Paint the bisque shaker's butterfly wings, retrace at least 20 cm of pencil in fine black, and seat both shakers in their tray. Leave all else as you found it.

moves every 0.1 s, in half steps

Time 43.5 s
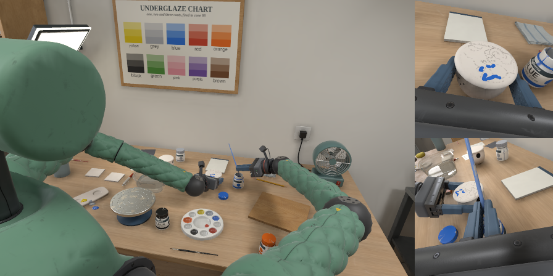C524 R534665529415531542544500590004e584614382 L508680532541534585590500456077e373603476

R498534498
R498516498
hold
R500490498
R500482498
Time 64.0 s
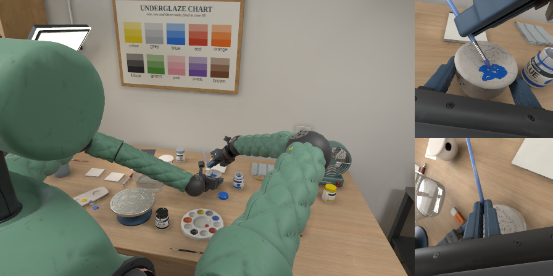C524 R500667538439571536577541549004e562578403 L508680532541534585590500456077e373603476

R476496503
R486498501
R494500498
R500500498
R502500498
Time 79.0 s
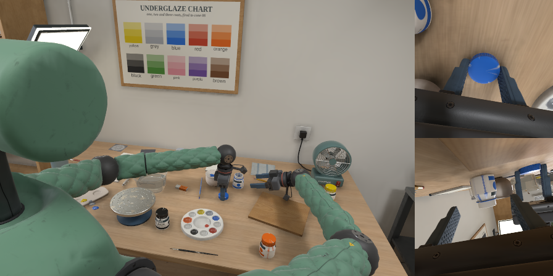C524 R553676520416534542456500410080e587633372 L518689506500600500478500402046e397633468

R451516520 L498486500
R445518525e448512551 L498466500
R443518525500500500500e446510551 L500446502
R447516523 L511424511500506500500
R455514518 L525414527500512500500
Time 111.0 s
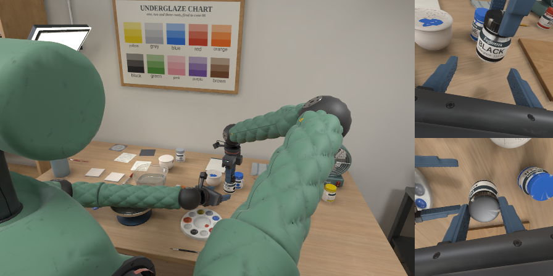C524 R525667505500600499543501590045e564553396 L515676497561535571576500435080e355654457

R506558504e505586520
R498478494500500500500e490502506 L502496504500500500500
R498452492
hold
hold
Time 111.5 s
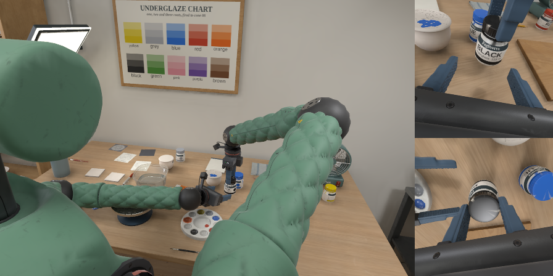C524 R525666504500600499543501590045e564554397 L516676497561536571576500434080e356655457

hold
R500496498 L500496498
hold
hold
hold
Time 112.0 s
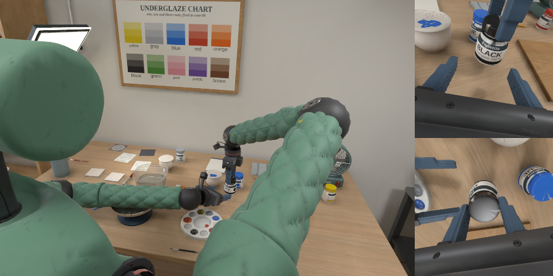C524 R525666505500600499543501590045e564554397 L516676497561536571576500435080e356655457

hold
hold
Le509480512
Le509458524
Le511446529
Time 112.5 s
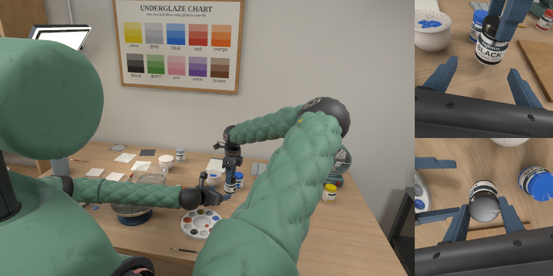C524 R525666505500600499543501590045e564554397 L516676497561535571576500435080e356650460

Le513446529
Le515444529
Le517442527
L500496498500500500500e519444525
Le521446523
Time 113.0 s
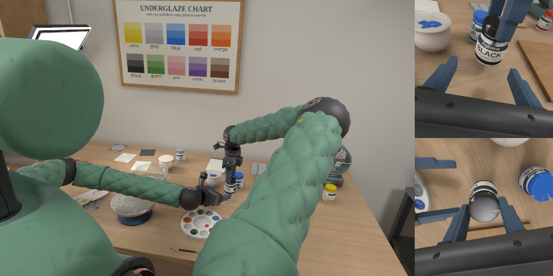C524 R525666505500600499543501590045e564554397 L516676497561535571576500435080e358634467

Le523444523
Le525438523
Le527444519
Le527448517
Le531446516
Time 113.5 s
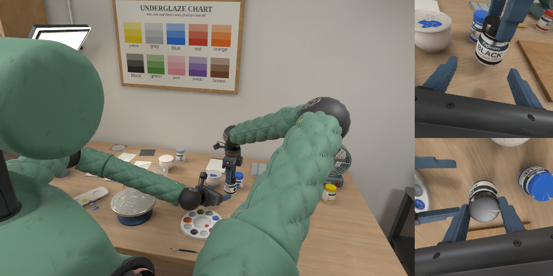C524 R525666505500600499543501590045e564554397 L515676497561535571576500435080e363618473

Le533446514
Le535446512
Le528462509
hold
hold
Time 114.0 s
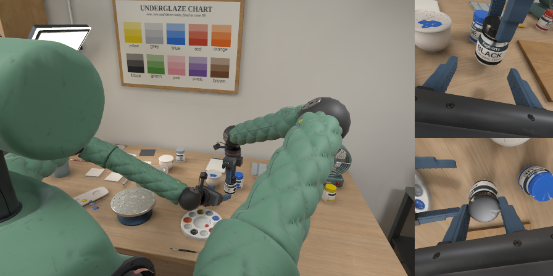C524 R525666505500600499543501590045e564554397 L516676497561535571576500435080e368606475

hold
hold
R504502500
R504510502
R504524502502500500500
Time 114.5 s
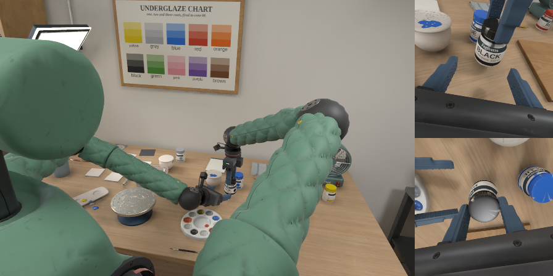C524 R525668505500600499543501590045e564555397 L516676497561535571576500435080e368606475

R504534502e501560516
R504530500e506562510
R502518498e504552508
R500504498
hold
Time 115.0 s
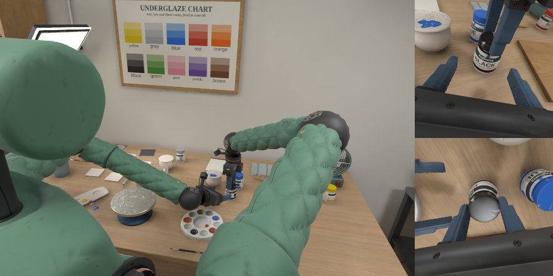C524 R526674506500600500543500590045e566562398 L516676497561535571576500435080e368606475

hold
hold
hold
hold
L504500500
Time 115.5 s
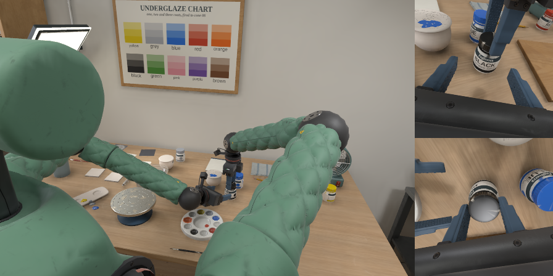C524 R526674506500600500543500590045e566563398 L516676497561535571576500435080e368606475

R500496496 L510502501
L520510507502500500500
L529516513
L533518522
L535516528e544514500
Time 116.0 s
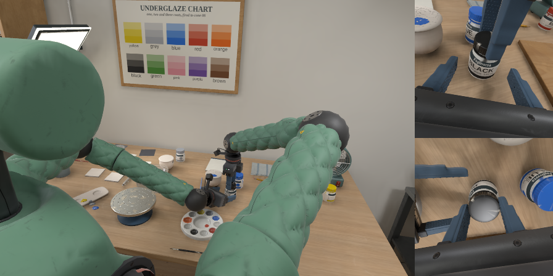C524 R526674506500600500543500590045e566563398 L522681501561535571576500435080e373609475

L531514528e542510500
L525510527
L517506517
L510502509
L504500502
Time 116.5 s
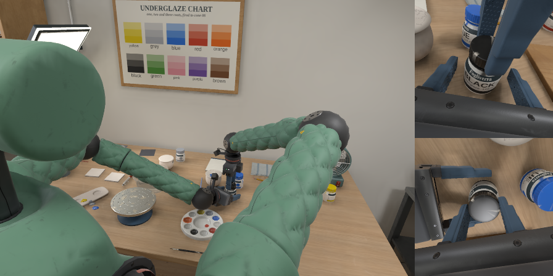C524 R526674506500600500543500590045e566562398 L528683507561535571576500435080e379610475

hold
hold
L502496498500502500460
L502496498500502500460
L500496498502500500460
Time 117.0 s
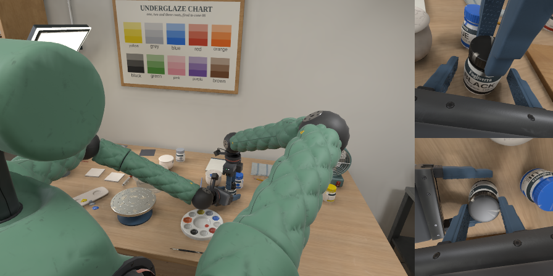C524 R526674506500600500543500590045e566563398 L528683507562535571575500434067e379610475

L500496498502500500460
L500498496500500500460
L500498496500500500490
L502498496500500500490
L502498496500500500490
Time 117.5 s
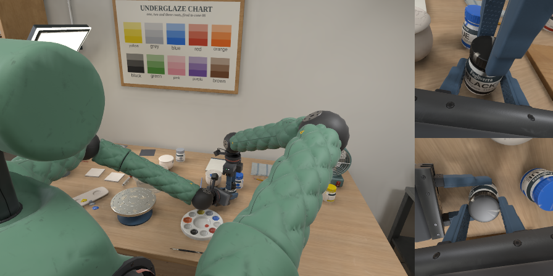C524 R526674506500600500543500590045e566563398 L528683507562534571575500434052e379610475

hold
hold
hold
hold
R500496498502486502500
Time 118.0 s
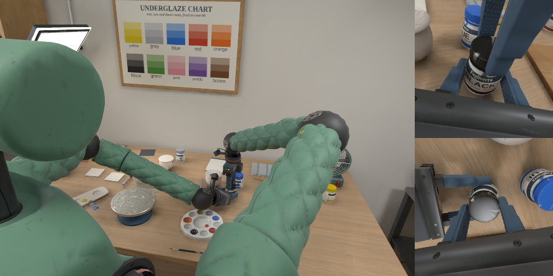C524 R526674506500600500542500591045e566563398 L528683507561534571576500434052e379610475

R500496498502468502500
R502496498500448500500 L502498496
R500496498500434500500
R500496498502414500500
R500496498502398500500
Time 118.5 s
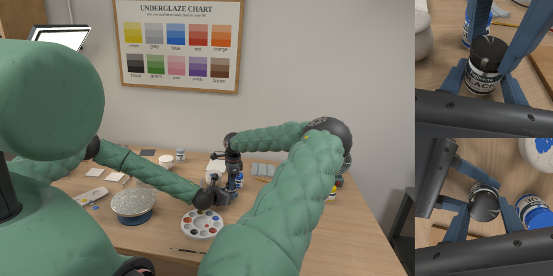C524 R526674505500600500483500599045e568566397 L528683507561534571576501435052e380610475

R500496500502394500500
R500496500502394502500
R500496500502392502500e500536506
R500496500502394500500
R500496498502394500500
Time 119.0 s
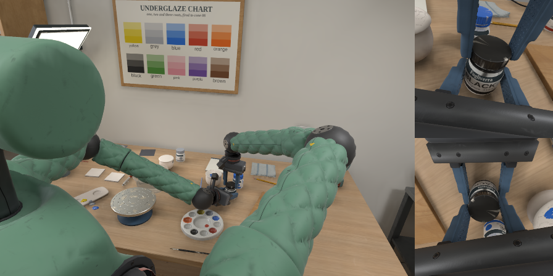C524 R526674506501600499408501538045e571571396 L528683507561534571576501435052e380610475

R500496498502394502500
R500496500500394502500
R500496500500392502500
R498496500502394502500e496530504
R498496498502394502500
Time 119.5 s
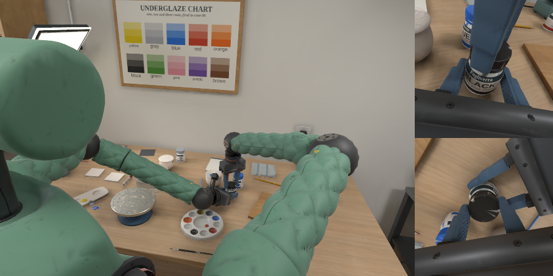C524 R526674506500600500418500443045e573576395 L528684507561534571576501435052e380610475

R498496498502392502500
R498496500500392502500
R498496500500392502500e491530510
R498496498502392502500
R498496498502394502500
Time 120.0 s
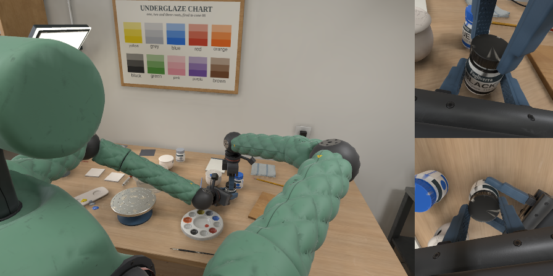C524 R526674506500600500504500400045e575580394 L527683507561534571576501435052e380610475

R498496498500392502500
R498496498500392500500e490526508
R498496498500392502500
R498496498500392502500
R498496498500396500500e487522513
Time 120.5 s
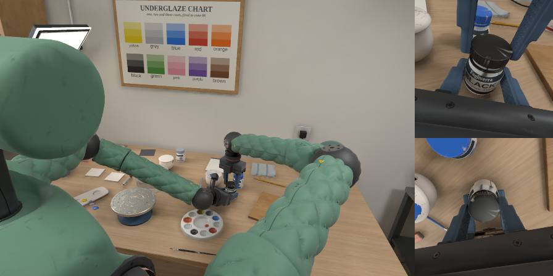C524 R526674506500600500587500450045e576583393 L527683507561534571576501435052e380610475

R498496498500408500500
R498494498500430500500
R500492498500460502500
R500486498
R500478498
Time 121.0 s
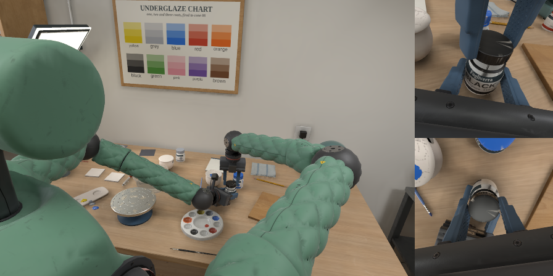C524 R526672506499600500600501491045e576584393 L528683507562534571575501434052e379610475

R500472498
R500478498
hold
hold
hold
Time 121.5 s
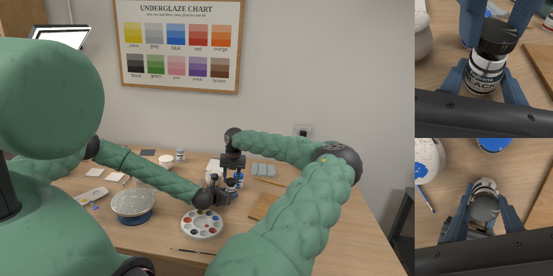C524 R526669506499600500600501490045e576582393 L528683507562534571575501434052e380610475

hold
R500498496
hold
R500498498
hold
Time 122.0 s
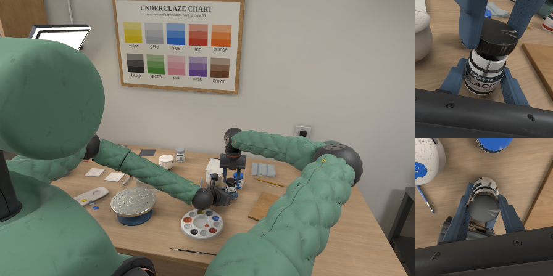C524 R526669506499600500600501490045e576582393 L528683507562534571575501434052e380610475

hold
hold
R500492494 L500498498500500500528
R499488488
R502486464
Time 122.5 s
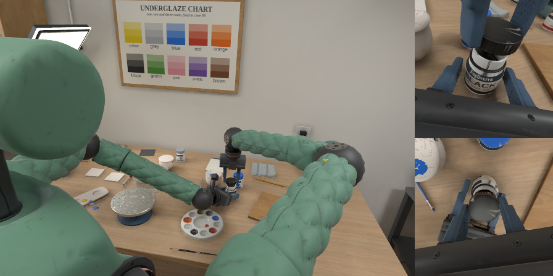C524 R526668504499600500600501490045e577581392 L528684507562534571575501434076e380610475

R507482438
R510468421e542478458
R510452411500500500500e544470454 L500494496
R507446402 L496492492
R507458400 L487490485
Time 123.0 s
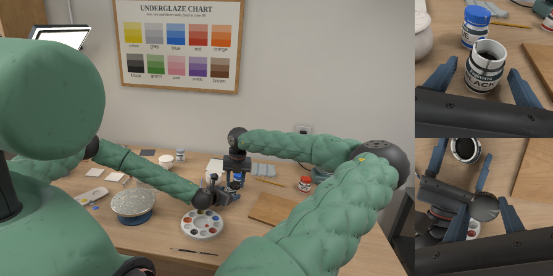C524 R528659481500600501600500490045e591573378 L527683506562534571575501434080e379610475

R509500403 L474484469
R507544410 L462474458500500500524
R506580420 L456464466500498500500
R505590436e517546481 L457452486500494500500
R502588456e506544496 L459434524500488500500e476462503
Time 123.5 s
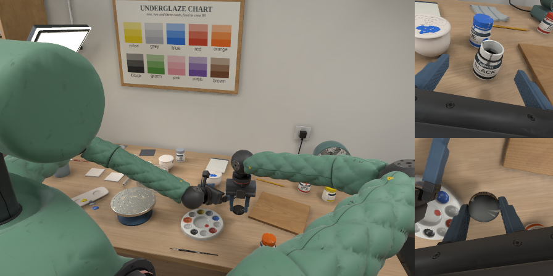C524 R530675460500600500600500490045e601578364 L517674499559534573577501437104e370606476

R501574474 L461424560500482500500e480454503
R499560488 L458434586500478498500e486460503
R498544496 L457464592500476500500e492486500
R498528498 L460486588500478500500e500500500
R498512500 L467502570500482500500
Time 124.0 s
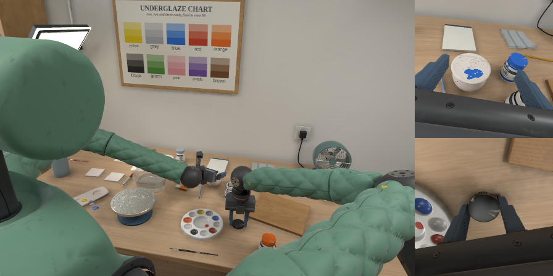C524 R530689458500600500600500490045e602585365 L506663522544535583588500453104e364597476

R500506498 L480510535500488500500
R500498498500500500520 L493500510
hold
hold
hold
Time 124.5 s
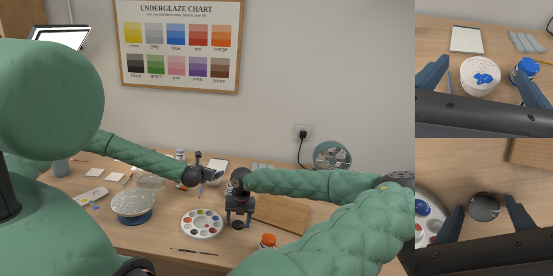C524 R530689458500600500600500490066e601585365 L504664525541535584590500456104e364598476

hold
hold
hold
hold
L498498500
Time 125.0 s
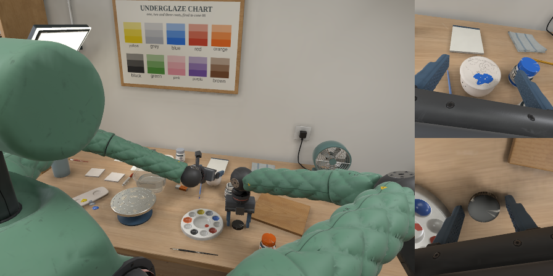C524 R530689458500600500600500490066e602585365 L504664525541535584590500456104e364598476

R500496500
hold
hold
hold
R498490498
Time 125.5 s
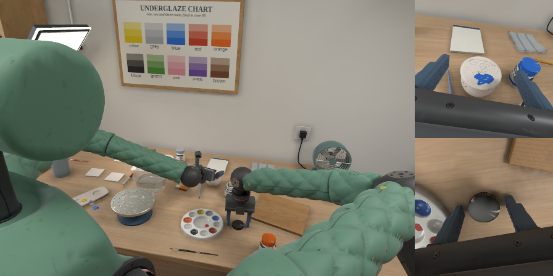C524 R530689458500600500600500490066e601585365 L504665526541535584590500456104e364598476

R498478498
R500458498 L500496498
R496442494500504500484
R477442485500518500500
R459454474500534500500
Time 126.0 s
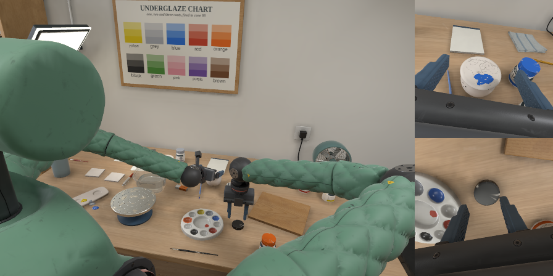C524 R527677456500600500598500481050e602580363 L504664526541534584590500456104e364598476

R432474459500554500500
R411490448500572500500e479496529
R403498445500580500500
R401498441500582500500
R403498441500582500500
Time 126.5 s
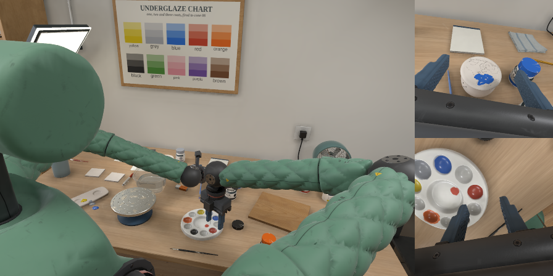C524 R503675442500600500564500423050e598578369 L504664526541535584590500456104e364598476

R403498441500582502500
R405498443500582502500e466516544
R403500441498582500500e460518550
R413500448498572500500e462522546
R428500456500562502500e468526536
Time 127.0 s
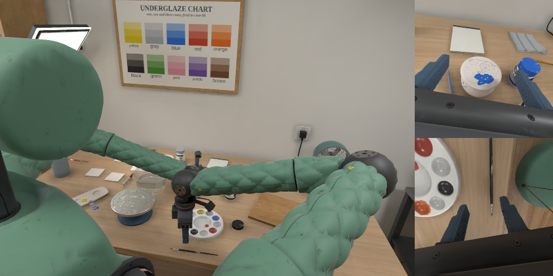C524 R478676428500600500498500400050e589581381 L504665526541535584590500456104e364598476

R454498470500540502500e477518523
R481496487500518500500
hold
R502498498
hold
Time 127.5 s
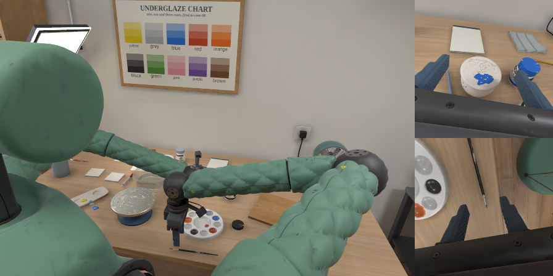C524 R474676426500600500485500401050e586582384 L504665526541535584590500456104e364598476

hold
hold
R502498496
hold
hold
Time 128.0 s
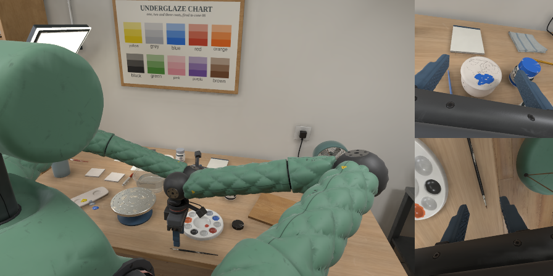C524 R474676426500600500485500401050e586582384 L504665526541535584590500456104e364598476

R502498498500500500476
R506502498 L502502500
R512508497 L504508502
R518522497500498502500 L508524508
R524538497 L511536515
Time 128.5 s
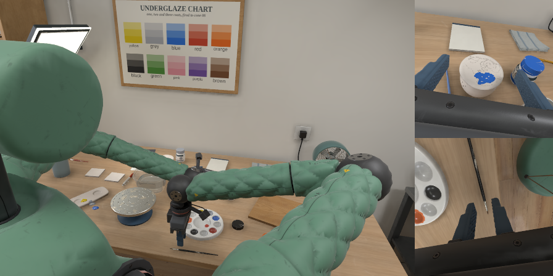C524 R477680425500600500486500401026e588584382 L505669527541535584590500456104e365600476

R518548497 L511542517
R508546498 L511542517502500500500
R500534498 L509534514
R498520498 L506524510e526518499
R500508498 L502514508
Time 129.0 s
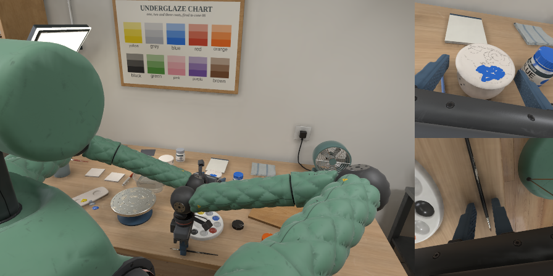C524 R479689426499600500486500401026e588591381 L508679532541534585590500456104e370606475

L502508504
L502504500
hold
R500496498500500500474 L502498498500500500460
L500496498500500500460
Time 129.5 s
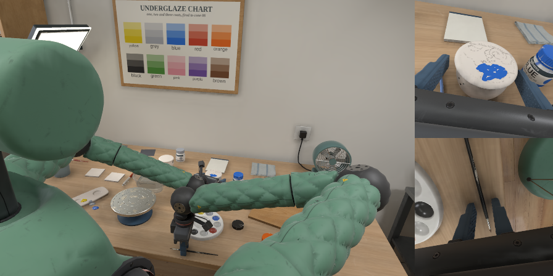C524 R479689426500600500486500401026e588591381 L508680533541534585590500456104e371607475

L500496498500500500460
L500496498500500500460
L500496498500500500460
L500496498500500500490
L502498498500500500490
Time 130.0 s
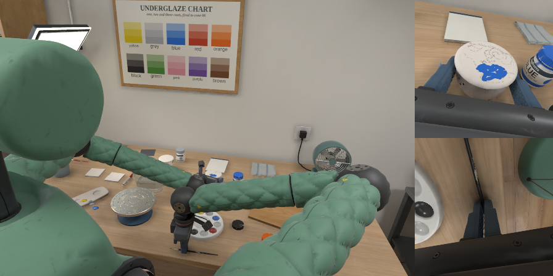C524 R479689426500600500486500401004e588591381 L508680533541534584590500456077e371607475

L502500498500500500490
L500504496
hold
hold
hold
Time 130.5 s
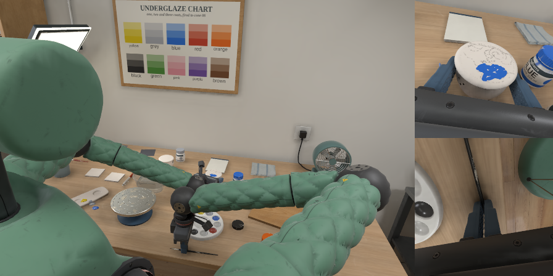C524 R479689425500600500486500401004e588591381 L508680533541534585590500456077e371608475

R500498498
hold
hold
R500494498
R500488498
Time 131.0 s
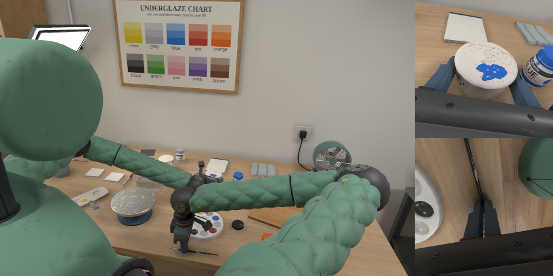C524 R479689425499600500486500401004e588591381 L508680533541533585590500456077e371608475

R500470498
R502452500500504500500
R511446513496518502500e509476490 Le512510499
R519448529492536508500e515484483 Le512510499
R530462547485556513500e521506475 Le512510499
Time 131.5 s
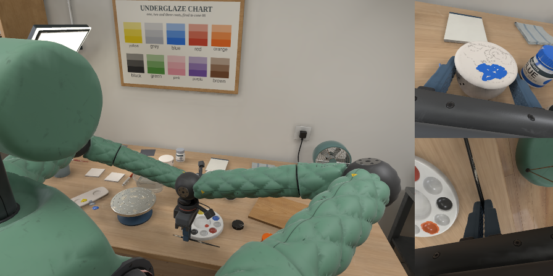C524 R482677430495600496467495406004e591585379 L508680533541533585590500456077e371608475

R539472562481574517500e525522473
R541478568477580517500e521528477 Le512508499
R542478570475584519500e519528477
R540478570473582519500
R540476570471580519500
